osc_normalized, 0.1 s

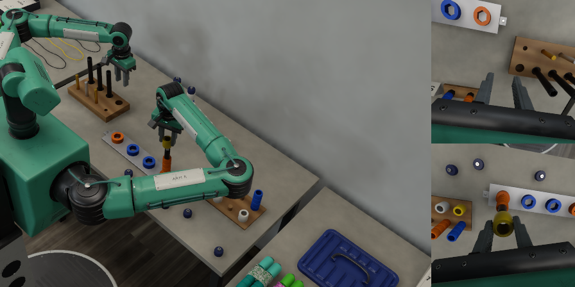R 497 -132 210, 0 -1 -100, -32 95 -1, 34. L 600 217 209, 0 -1 -100, 1 100 -1, 33. Base. Camera -439 -969 1477, 59 40 -71, 65 -75 12

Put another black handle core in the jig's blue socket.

[-0.001, 0.002, 0.000, 0.000, 0.000, 0.000, 0.50, 0.041, 0.141, -0.023, 0.000, 0.000, 0.000, 0.41, 0.000, 0.000, 0.000]
